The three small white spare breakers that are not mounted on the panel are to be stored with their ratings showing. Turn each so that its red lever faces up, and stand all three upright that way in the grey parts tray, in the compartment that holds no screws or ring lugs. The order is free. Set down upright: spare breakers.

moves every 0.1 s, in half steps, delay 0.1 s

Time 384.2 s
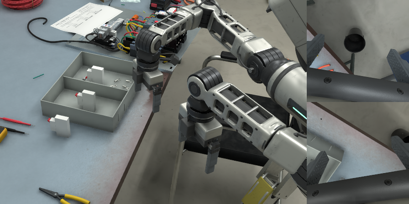C539 R503729533500600500549500413110e549679588 L534702446500600500549500413110e585658396

hold
R498500501
R493500504498504501500
R486502508499508503500
R477504516498512504500e505506504
R468506520496518505500e505508504
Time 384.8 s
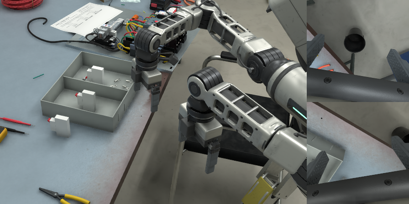C539 R502730533499600499546500411110e549680588 L534702446500600500549500413110e585658396

R459506525494522506500e501514502
R452510529495526507500e502518503
R448512534495528507500e498522501
R444516539495528507500e497524499
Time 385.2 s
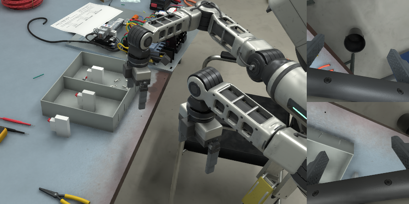C539 R493731539495600496531498405110e550683589 L534702446500600500549500413110e585658396

R443518541496530509500e495522496
R443520541498532508500e493524495 Le501500502
R441520542498530508500
R434524546499532510500
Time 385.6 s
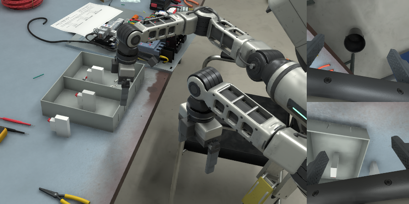C539 R482735547489599495511496401110e549688589 L534702446500600500549500413110e585658396

R443524541502530508500e482518489
R452518536504526507500e481512488
R453512535504522507500e481506488
R457514534504520507500e484504488
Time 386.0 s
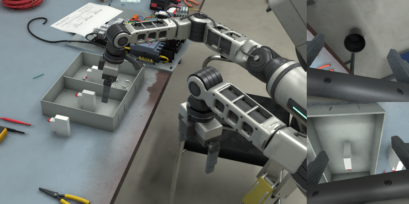C539 R469739556482598498488496401110e545692586 L534702446500600500549500413110e585658396

R461508529504518507500e484502488
R468504525506514506500e487500489
R473500522506512506500
R479500516505510504500
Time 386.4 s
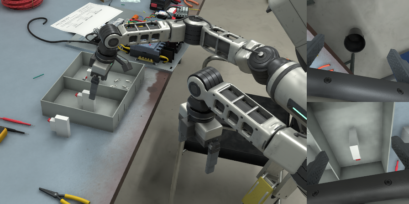C539 R460742563477597504475498403110e541693583 L534702446500600500549500413110e585658396

R485500511504506502500
R492500507
hold
hold
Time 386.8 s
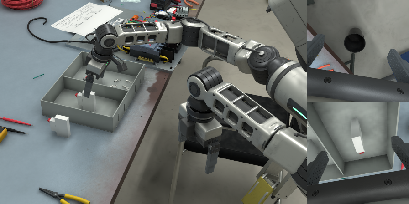C539 R457742566476597508470500404110e539694581 L534702446500600500549500413110e585658396

R498504501500500500460
R489520504500500500460
R477542508498500501460
R475556509501500502478
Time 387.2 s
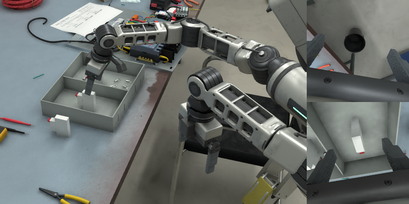C539 R456743566475597508470500404070e539695580 L534702446500600500549500413110e585658396

R479560507501500502500e484512484
R485550506
R489534504
R495518503
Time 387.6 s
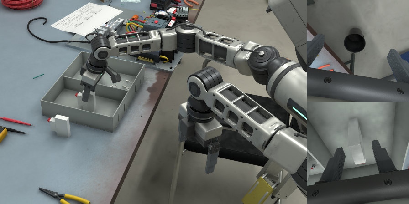C539 R451755568475596508470500404048e536698577 L534702446500600500549500413110e585658396

hold
R500500500
R500500500500500500460
R500500500500500500460
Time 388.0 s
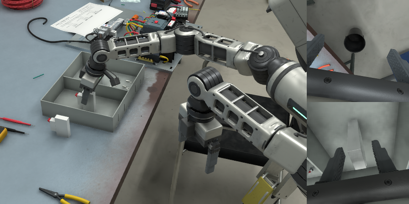C539 R450758568475596508470500404048e535699576 L534702446500600500549500413110e585658396

R500500500500500500470
hold
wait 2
R507482496500516500500
R516466491500532500500
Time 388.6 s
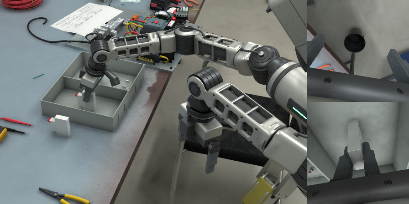C539 R450758568475596508470500404017e535699576 L534702446500600500549500413110e585658396

R524470486500548500500
R531486482500562500500
R533496481500568500500
R535500480500568500500
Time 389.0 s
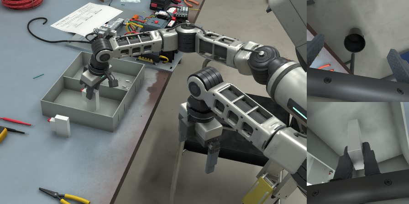C539 R455753565479596516440500420017e536697577 L534702446500600500549500413110e585658396

R535500480499568498500
R535500480499568498500
R536500478500566500500
R534502479500564500500
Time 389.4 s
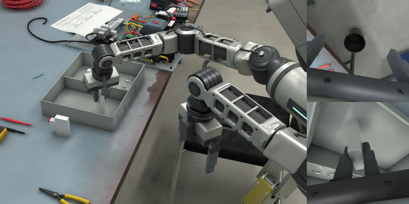C539 R463753561490597524408500461017e535698576 L534702446500600500549500413110e585658396

R528510484500556500500
R521518488500542500500
R511514491500522500500
hold
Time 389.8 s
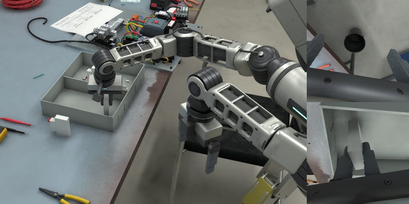C539 R469755557500596526400500501017e534700574 L534702446500600500549500413110e585658396

hold
hold
R501504502
R501510502
R501510502
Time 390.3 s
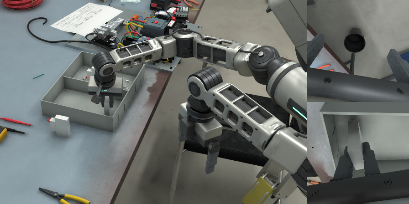C539 R470756557501596526400500503017e534700574 L534702446500600500549500413110e585658396

R500508500
hold
R500504500500500500520
hold
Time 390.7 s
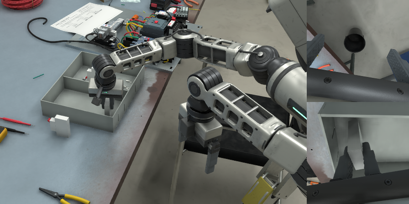C539 R470758557501596526400500503017e534701574 L534702446500600500549500413110e585658396

hold
hold
R500500500496500500500
R500502500478500501500
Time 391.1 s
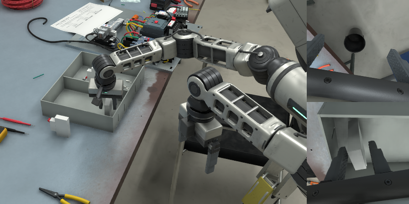C539 R470758557501596526400500503037e534701574 L534702446500600500549500413110e585658396

R500504500458500503500
R502504499446500503500
R501504497439500502500
R499502498436500501500
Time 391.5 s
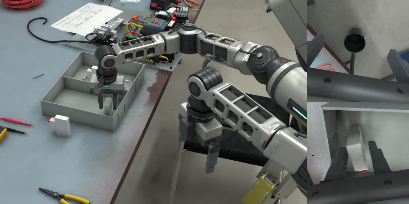C539 R470759557500600500400500503037e538699579 L534702446500600500549500413110e585658396

R499498498437500503500
R499496498437500503500
R500494500439500502500
R500496500448500502500e492520486
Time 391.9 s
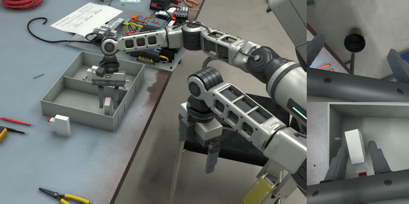C539 R470759557499589454400500503037e542699583 L534702446500600500549500413110e585658396

R500496500460500502463
R499496498478500501500
hold
R501500497498500501500
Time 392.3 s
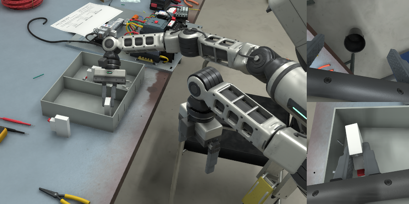C539 R470758557497571430400500504017e540703580 L534702446500600500549500413110e585658396

hold
hold
R498472504506500499500
R492446507515498498500
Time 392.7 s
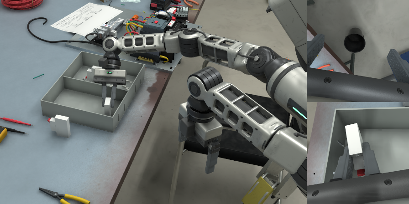C539 R470758557497570429400500504018e540703580 L534702446500600500549500413110e585658396

R479450516534494499500
R467472528552490498500
R461494533560484501500
R462508535559478503500
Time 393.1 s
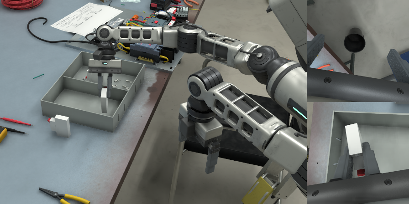C539 R466749561501586448400500499018e536698578 L534702446500600500549500413110e585658396

R464514534559470506500
R465514531556466510500
R464510530553462512500
R463508528547458515500
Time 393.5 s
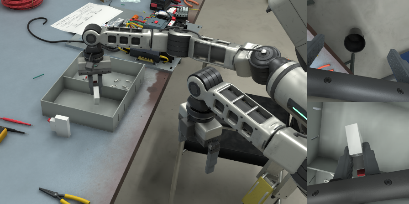C539 R458751568502599490402500479018e528697568 L534702446500600500549500413110e585658396

R464508525545454518500
R465508524541452520500
R466506521536452523500
R465504520533450525500e528492537
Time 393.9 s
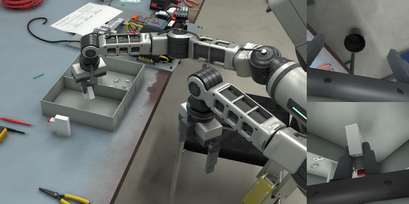C539 R450753574486596523415500447018e529698568 L534702446500600500549500413110e585658396

R465502515528448525500
R466502512523448528500
R466508510519448530500
R468516509517450530500
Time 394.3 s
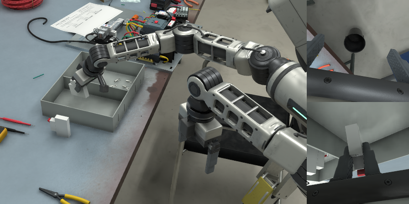C539 R442754577457584532442501419018e535697576 L534702446500600500549500413110e585658396

R475530505511460524500
R485540502506472515500
R494526501502486508500
R498508501
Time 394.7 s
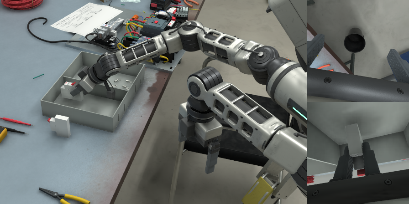C539 R436760578434572522469501405018e539697581 L534702446500600500549500413110e585658396

hold
hold
R499504498
R499508498499500503500
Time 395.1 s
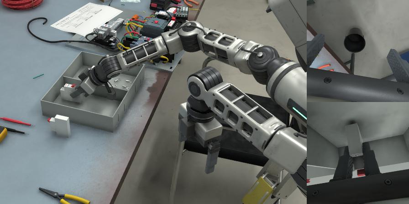C539 R436761579433572521471501404018e540698581 L534702446500600500549500413110e585658396

R500510500
R503506501
R502506499
R502508499499502498520
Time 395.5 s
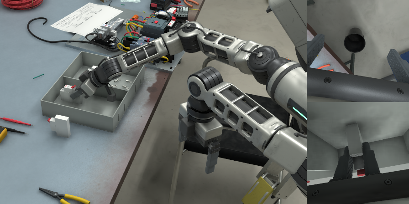C539 R436762578432570520471500404018e540698581 L534702446500600500549500413110e585658396

hold
R500506500
hold
hold
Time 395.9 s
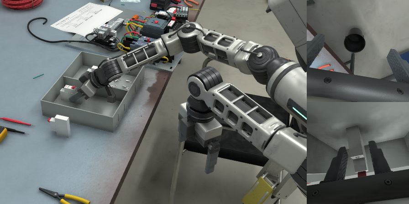C539 R436764578432571521470500405038e539699580 L534702446500600500549500413110e585658396

hold
R514470497
R528440493501500497500
R537420500500500496500
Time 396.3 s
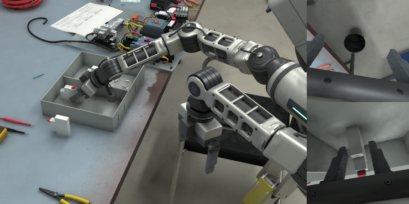C539 R437761578432571521470500405038e541697582 L534703446500600500549500413110e585658396

R540414505499500494510
R542412518497500490500
R540414526495500487500
R538418538495500482500
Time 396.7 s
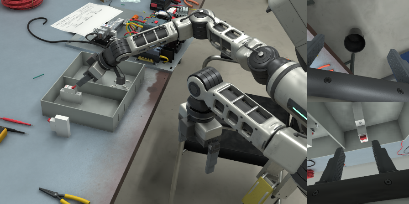C539 R446743579436574520470500405048e549688589 L534702446500600500549500413110e585658396

R535422547494500481500
R534428556493500476500
R535440565492500474500
R536482567490500474500
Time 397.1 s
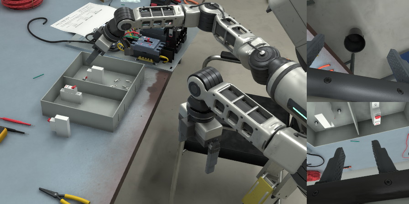C539 R454725590448584517470501405048e554685592 L534702446500600500549500413110e585658396

R535524563492500474500
R523564545495500482500
R511588524498500492500
R506590510501500497500
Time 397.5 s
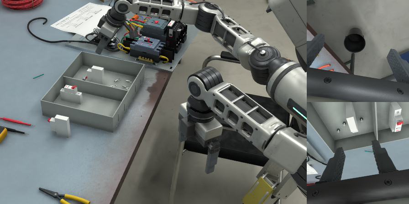C539 R461729602463592511470500404048e553685591 L534702446500600500549500413110e585658396

R503574505
R501542502
R500514500
hold
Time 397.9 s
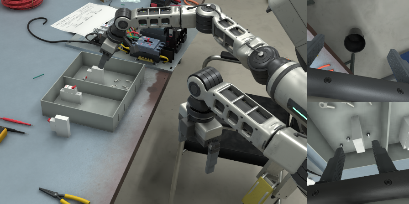C539 R461744604464593511470500404048e553686591 L534702446500600500549500413110e585658396

hold
R488518502
R474536508499500498500
R471548510
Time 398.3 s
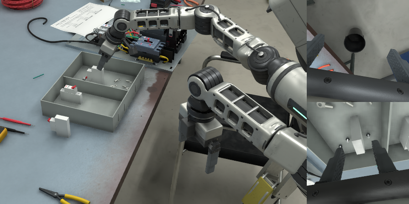C539 R460747604464593511471500404048e552686591 L534702446500600500549500413110e585658396

R476548507
R484542504
R489530504
R495516503
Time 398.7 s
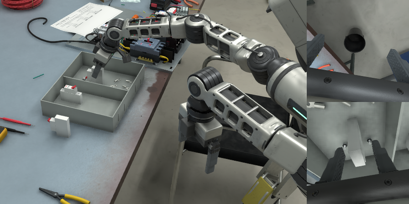C539 R455757606465593511470500404048e544692585 L534702446500600500549500413110e585658396

R498504501
hold
R500500500500500500460
R500500500500500500460
R500500500500500500460
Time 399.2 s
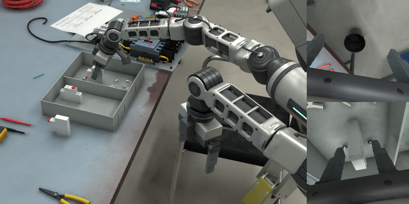C539 R455758606465593511470500404043e543694584 L534702446500600500549500413110e585658396

R500500500500500500483
hold
hold
R500472500
R501442497500502500500
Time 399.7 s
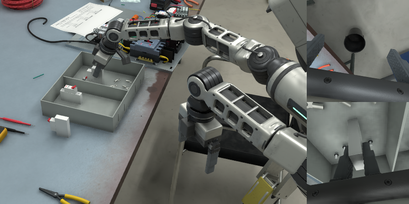C539 R455757606465593511471500404017e543694584 L534702446500600500549500413110e585658396

R502418487500512500500
R504412475500524500500
R509428458500540500500
R510454444500554500500
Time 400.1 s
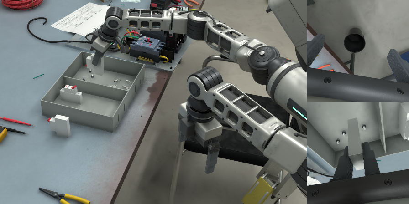C539 R455740602467593516458500409017e545690586 L534702446500600500549500413110e585658396

R511482439500560500500
R512502436500562500500
R513516438500562500500e472506479
R514522435500562500500
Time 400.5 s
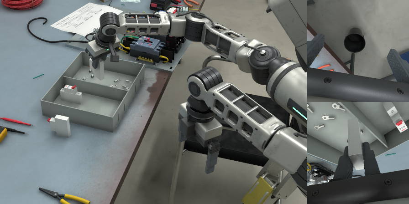C539 R458737588477593529423500437017e543691584 L534702446500600500549500413110e585658396

R514524435498562501500
R515526434500562500500
R515524434500562500500
R515524434501562502500
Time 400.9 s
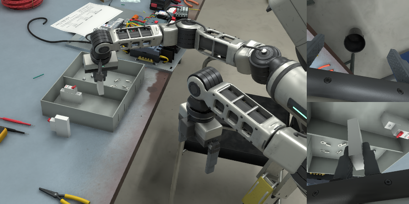C539 R461742574493593536402501479017e535693577 L534702446500600500549500413110e585658396

R515532434500562500500
R513540438500558500500
R508548454500542500500
R506548474498524501500e489514481
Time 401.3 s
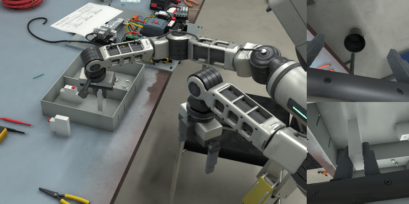C539 R465750560509593537403500522017e528698567 L534702446500600500549500413110e585658396

R503530489
R501508497
R500500500500500500500
hold
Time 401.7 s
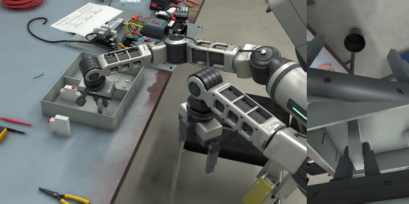C539 R465756558511593535404500529017e527700564 L534702446500600500549500413110e585658396

hold
R500502500
R500508500
R500510500
R500506500
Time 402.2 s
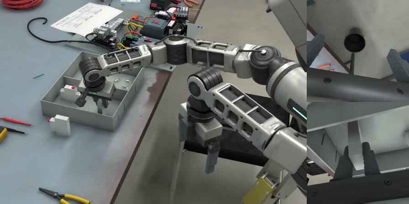C539 R465757558511593535404500529017e526701564 L534702446500600500549500413110e585658396

R500504500
R500502500501500502520
hold
R501500502
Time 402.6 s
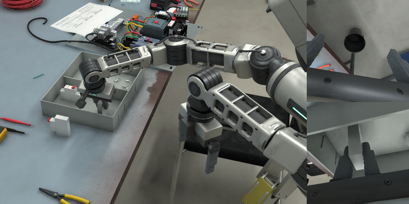C539 R465758558510593535404500529017e527701564 L534702446500600500549500413110e585658396

hold
R500502500496500500500
R500504500478500506500
R500506500460500511500
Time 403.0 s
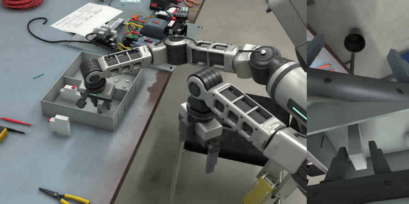C539 R465758558510593534404500529037e527701564 L534702446500600500549500413110e585658396

R500506500447500516500
R501504497442500519500
R499502498442500519500
R499500498439500518500
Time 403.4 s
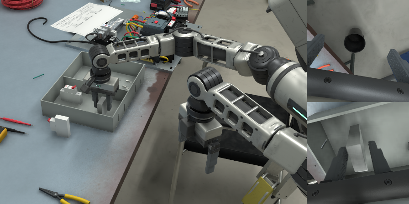C539 R465759558500600499404500529037e535699576 L534702446500600500549500413110e585658396

R500498500439500518500
R500496500440500520500
R500496500439500518500
R500494500443500516500
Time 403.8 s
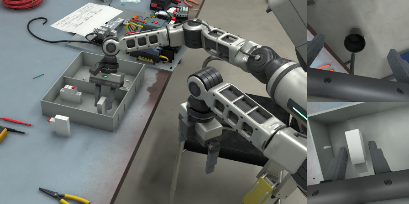C539 R465759558486588455404500529037e543696584 L534702446500600500549500413110e585658396

R498492501452500516500
R500494500461500513462
R500496500477500508500
hold
